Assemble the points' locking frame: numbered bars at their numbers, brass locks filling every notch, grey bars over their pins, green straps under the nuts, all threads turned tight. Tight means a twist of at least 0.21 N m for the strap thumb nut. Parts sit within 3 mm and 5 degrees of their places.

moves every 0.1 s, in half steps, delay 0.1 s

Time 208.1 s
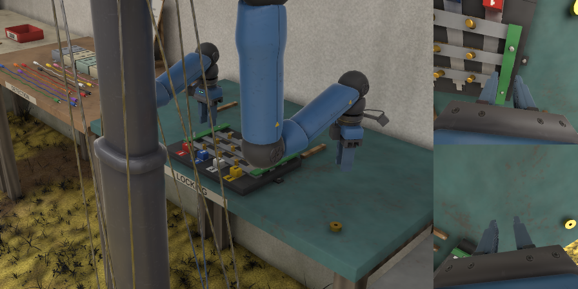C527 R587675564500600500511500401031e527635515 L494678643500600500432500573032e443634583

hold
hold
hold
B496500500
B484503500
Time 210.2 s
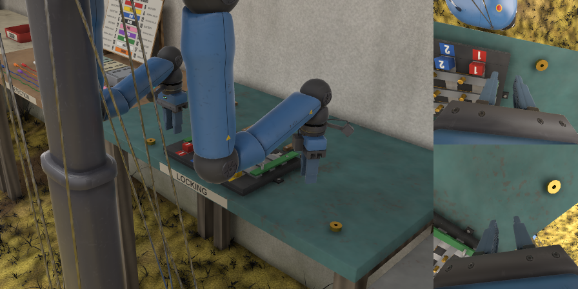C527 R561675548500600500512500401031e501635499 L467677626500600500431500573032e417634567

L498504503500490500512
L489506504500476500500
L483504509500456500500
L476502517500438500500
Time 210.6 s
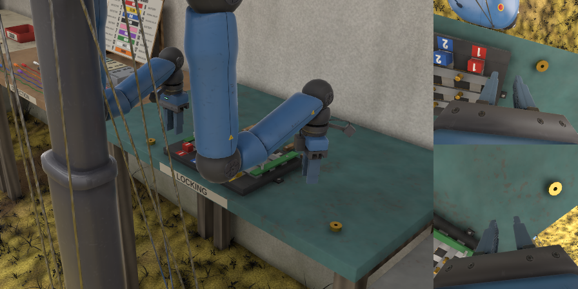C527 R562675548500600500512500401031e501635499 L467678628500600500425500566032e418634567

L469500524500422500500
L463500527500412500500
L456500529500408500500
L450498527502408501500
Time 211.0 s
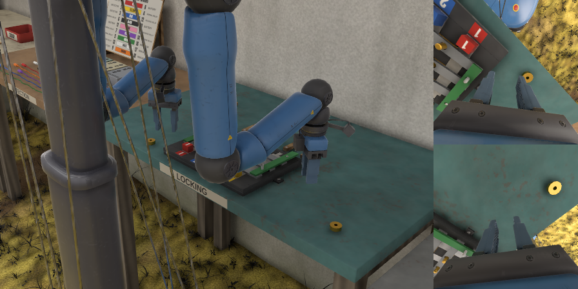C527 R562675548500600500512500401031e501635499 L460678632500600500401500515044e419634565

L455498521502410501500
L462504516500416500500
L473516512500434500500
L482526506499452502500
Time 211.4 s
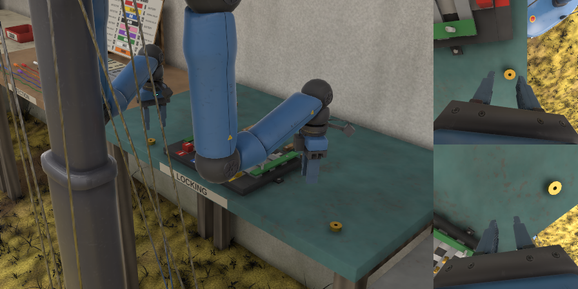C527 R561675548500600500512500401031e501635499 L451678637500600500414500449044e421634565

L492528504499474502500
L496522502502490501500
L497512500
hold
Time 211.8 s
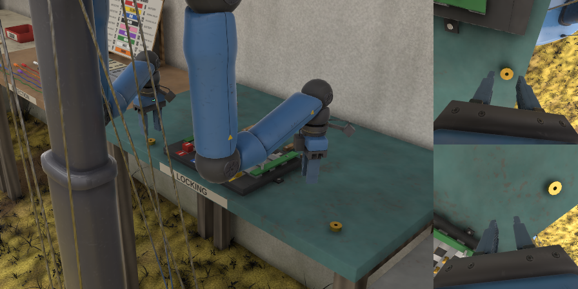C527 R562675548500600500512500401031e501635499 L448684638500600500429500430044e421634564

hold
hold
L500512500
L498524499
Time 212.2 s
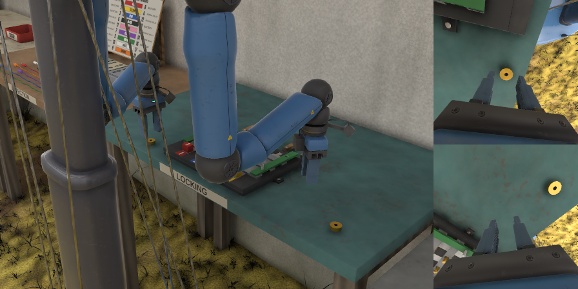C527 R561675548500600500512500401031e501635499 L448684638500600500429500430044e421634564

L497530498
L498530499
L500526500
L500520500500500500460
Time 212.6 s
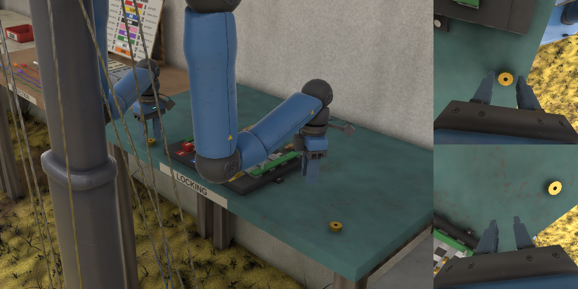C527 R562675548500600500512500401031e501635499 L448691638499600500429500430044e421634563

L500512500500500500460
L500506500500500500460
hold
hold
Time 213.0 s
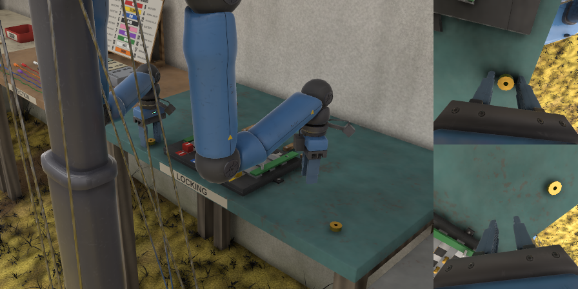C527 R562675548500600500512500401031e501635499 L448694638499600500429500430044e421634563

L500498500500500500470
hold
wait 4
L498500499
hold
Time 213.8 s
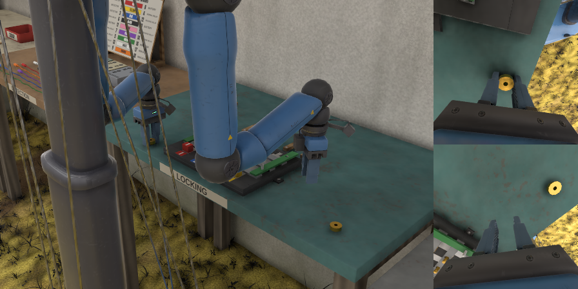C527 R562675548500600500512500401031e501635499 L448694638499600500429500430028e421634563

hold
L500498500
hold
L500496500
L500486500
L500470500
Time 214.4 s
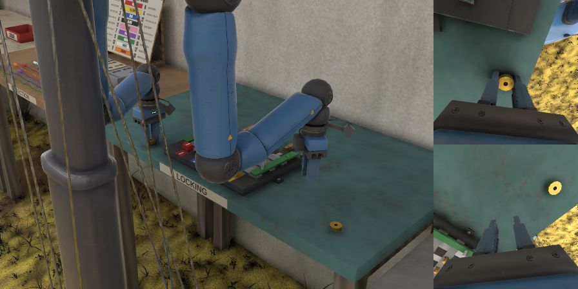C527 R562675548500600500512500401031e501635499 L448694638499600500429500430028e421634563

L504450501500494500500
L513436500500486500500
L531444499500470500500
L551462500498452499500
